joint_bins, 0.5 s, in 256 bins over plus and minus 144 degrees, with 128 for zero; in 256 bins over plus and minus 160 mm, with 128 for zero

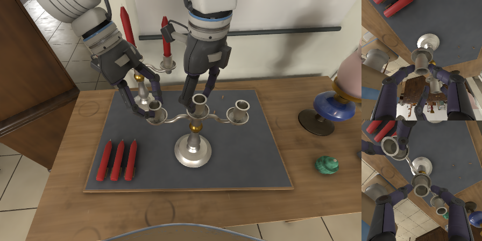R joints 148 -7 -127 95 -39 52 -124, 353 -44 257, 0 0 -100, 78 -62 0, 38, tips 0 -28 146, 0 27 146. L joints 117 23 -98 100 -60 37 -23, 354 57 235, -18 -43 -88, 92 -38 0, 23, tips 0 20 145, 0 -19 146. Torso joints 449. Base. Head -1 54. Camera 100 0 529, 59 -1 -81, -1 -100 0

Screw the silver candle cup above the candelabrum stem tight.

128 128 128 128 128 128 128 56 128 132 128 128 123 128 128 128 128 128 128 128 128 16 128 128 128 128 128 128 128 128 128 128 128 128
